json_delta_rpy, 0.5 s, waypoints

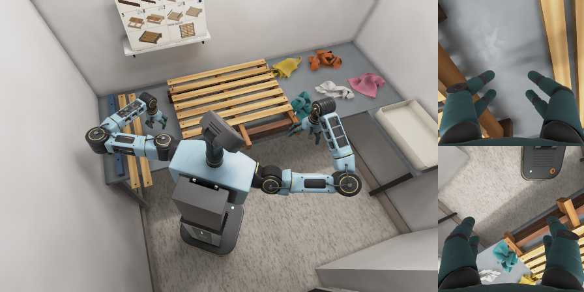R 362 -349 315, 0 0 -100, 0 100 0, 112, tips 19 -66 131, 19 66 131, -19 66 131, -19 -66 131. L 303 433 121, 1 -1 -100, -22 97 -1, 52, tips 18 34 131, 19 -34 131, -19 -34 131, -19 34 131. Base. Camera -299 -115 1245, 45 13 -88, 30 -95 2

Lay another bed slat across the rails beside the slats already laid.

{"right": {"position": {"x": 0.1, "y": 0.5, "z": 0.1}, "index": {"index_x": 0.0, "index_y": -0.1, "index_z": 0.0}}, "left": {"position": {"x": -48.1, "y": 134.1, "z": -75.8}, "rotation": {"roll": 0.5, "pitch": 0.7, "yaw": 22.6}, "thumb": {"thumb_x": 0.0, "thumb_y": 0.5, "thumb_z": 0.3}, "index": {"index_x": 0.0, "index_y": -0.3, "index_z": 0.0}, "middle": {"middle_x": 0.0, "middle_y": -0.7, "middle_z": 0.0}, "ring": {"ring_x": 0.0, "ring_y": 0.3, "ring_z": 0.0}}}
